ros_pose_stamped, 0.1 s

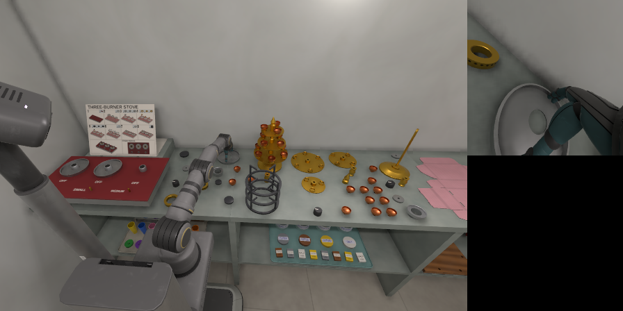R 717 -110 873, -2 0 -100, 99 -14 -2, 81, tips 12 -19 99, 18 97 100, 3 98 101. Base. Camera -306 -263 1678, 78 9 -61, 8 -100 -4
pose: {position: {x: 0.7174, y: -0.1104, z: 0.8730}, orientation: {x: -0.754, y: -0.657, z: 0.006, w: 0.006}}
gripper: {position: 0.0806}
thumb: {thumb_x: 0.0124, thumb_y: -0.0186, thumb_z: 0.0988}
index: {index_x: 0.0178, index_y: 0.0969, index_z: 0.0997}
middle: {middle_x: 0.0034, middle_y: 0.0982, middle_z: 0.1007}
base: {forward: 0.0000, left: 0.0000, turn_left: 0.000}

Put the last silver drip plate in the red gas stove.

pose: {position: {x: 0.7175, y: -0.1103, z: 0.8687}, orientation: {x: -0.754, y: -0.657, z: 0.006, w: 0.006}}
thumb: {thumb_x: 0.0123, thumb_y: -0.0188, thumb_z: 0.0987}
index: {index_x: 0.0177, index_y: 0.0969, index_z: 0.0997}
middle: {middle_x: 0.0035, middle_y: 0.0982, middle_z: 0.1006}
